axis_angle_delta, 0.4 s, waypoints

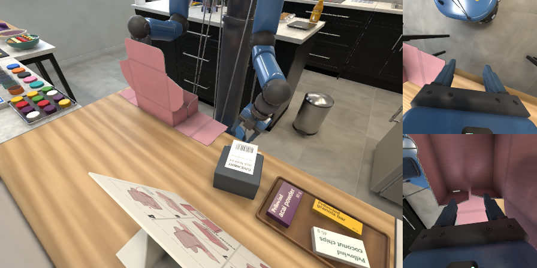R 427 -111 885, 1 0 -100, 100 4 1, 62. L 366 333 802, 0 -34 -94, -1 94 -34, 64. Base. Camera 890 534 1293, -59 -44 -68, -62 79 2

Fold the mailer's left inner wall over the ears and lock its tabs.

right position: -0.1 -0.1 -0.9; rotation: -0.20 0.95 0.22 0.4; gripper: 6.2
left position: 1.1 -2.3 -4.6
